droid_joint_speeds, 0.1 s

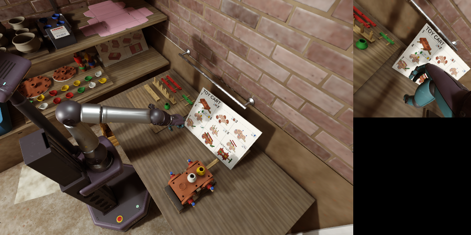R joints 15 4 -9 106 23 36 -39, 503 -129 963, 2 -4 -100, 100 1 2, 44, tips 15 17 125, 24 76 125, 7 76 125, -10 40 66, -22 39 59. Torso joints 524. Base. Camera 169 -610 1865, 34 48 -81, 81 -58 -1

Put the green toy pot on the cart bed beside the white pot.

[-0.49, 0.14, 0.18, 0.00, -0.66, -0.30, 1.06, 0.54, 0.000, 0.000, 0.000, 0.000, 0.000, 0.000, 0.000, 0.000, 0.000, 0.000, 0.000, 0.000, 0.000, 0.000, 0.000, 0.000, 0.000, 0.000, 0.00]
